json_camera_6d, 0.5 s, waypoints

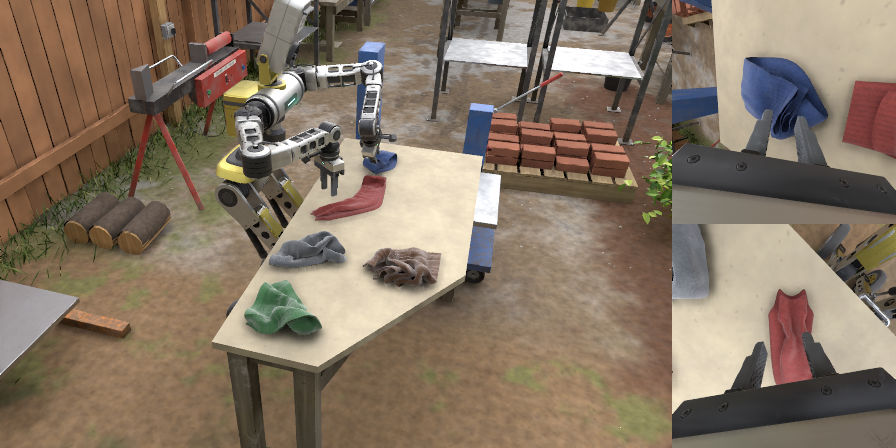R -23 -119 1840, -1 83 56, -58 -46 67, 46. L 158 -270 2149, 21 39 90, -32 90 -31, 30. Base. Camera 1803, 1 -83 -56
{"right": {"position": [-0.023, -0.119, 1.840], "rotation": [-0.815, 0.316, -0.485, -0.579, -0.458, 0.675], "gripper": 0.046}, "left": {"position": [0.158, -0.270, 2.149], "rotation": [0.925, 0.219, -0.311, -0.317, 0.896, -0.310], "gripper": 0.030}, "base": [0.000, 0.000, 0.000]}

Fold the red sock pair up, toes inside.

{"right": {"position": [-0.037, -0.107, 1.856], "rotation": [-0.361, 0.538, -0.762, -0.932, -0.192, 0.306], "gripper": 0.046}, "left": {"position": [0.149, -0.268, 2.095], "rotation": [0.930, 0.209, -0.302, -0.348, 0.766, -0.541], "gripper": 0.030}, "base": [0.000, 0.000, 0.000]}
